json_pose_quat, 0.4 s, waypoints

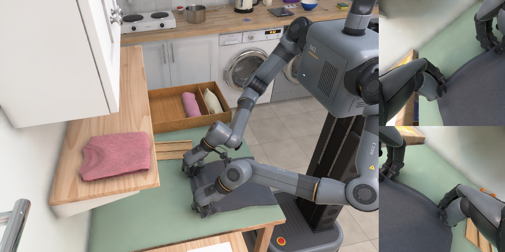R 597 22 837, 3 3 -100, 100 -1 3, 1, tips 17 41 121, 25 59 124, 6 57 123, -13 41 60. L 592 183 837, 2 -4 -100, -100 0 -2, 2, tips 17 -39 122, 24 -58 124, 6 -58 123, -13 -42 57. Base. Camera 714 732 1699, -12 -76 -64, -98 19 -5
{"right": {"position": [0.597, 0.022, 0.837], "rotation": [0.001, -0.711, -0.703, -0.021], "gripper": 0.001, "thumb": [0.017, 0.041, 0.121], "index": [0.025, 0.059, 0.124], "middle": [0.006, 0.057, 0.123], "ring": [-0.013, 0.041, 0.060]}, "left": {"position": [0.592, 0.183, 0.837], "rotation": [0.004, 0.707, -0.707, 0.021], "gripper": 0.002, "thumb": [0.017, -0.039, 0.122], "index": [0.024, -0.058, 0.124], "middle": [0.006, -0.058, 0.123], "ring": [-0.013, -0.042, 0.057]}, "base": [0.000, 0.000, 0.000]}

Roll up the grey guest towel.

{"right": {"position": [0.594, 0.021, 0.834], "rotation": [0.002, -0.711, -0.703, -0.019], "gripper": 0.000, "thumb": [0.019, 0.053, 0.118], "index": [0.024, 0.053, 0.122], "middle": [0.006, 0.051, 0.121], "ring": [-0.013, 0.043, 0.056]}, "left": {"position": [0.590, 0.184, 0.834], "rotation": [0.006, 0.707, -0.707, 0.018], "gripper": 0.000, "thumb": [0.018, -0.051, 0.118], "index": [0.023, -0.049, 0.121], "middle": [0.006, -0.051, 0.121]}}
